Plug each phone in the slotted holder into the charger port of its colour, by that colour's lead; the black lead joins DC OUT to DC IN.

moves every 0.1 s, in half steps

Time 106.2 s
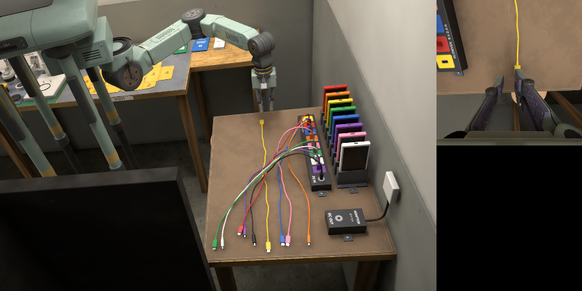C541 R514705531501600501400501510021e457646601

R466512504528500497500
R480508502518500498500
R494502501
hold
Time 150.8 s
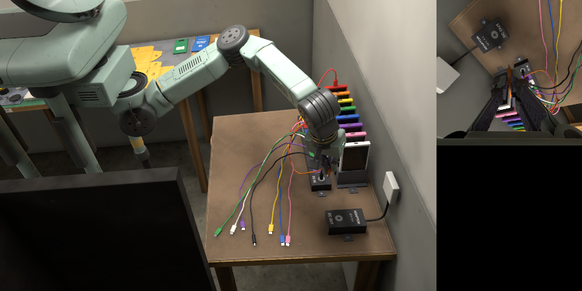C541 R548680424521595522418506556006e496622491

R504448529506536494500e485488540
R505452534504536495500e491502546
R507456542504536495500e486500551
R507460551504536495500
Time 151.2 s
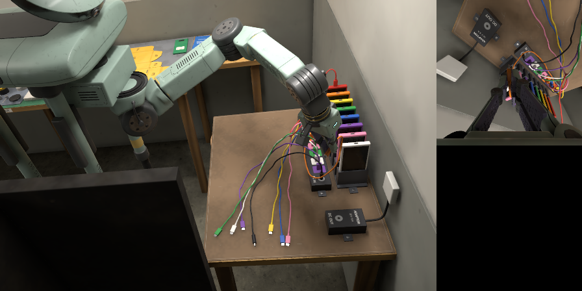C541 R549669433531593518436506576006e493620501

R509464559506536494500
R511470571506536494500e473508572
R515476583504536495500e474532582
R517484595505534497500e467534586
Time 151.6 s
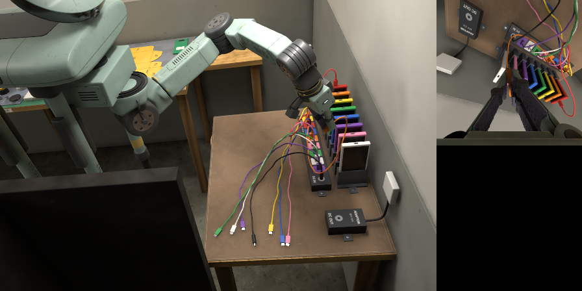C541 R552663448538592512459506591006e487622517

R519488603507532496500
R520488605506532494500
R521490607504534495500
R520492605504534495500
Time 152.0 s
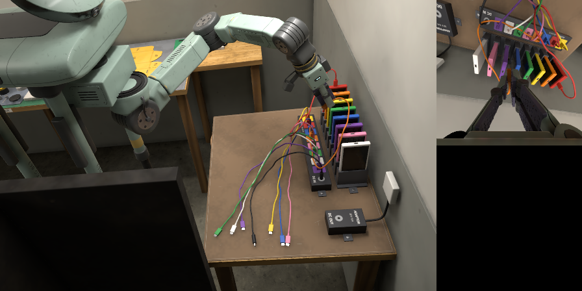C541 R556661471543590505482503598006e476627534

R519492603504532495500
R522494604504528495500
R525498605504524495500
R529508600503518496500e462520534
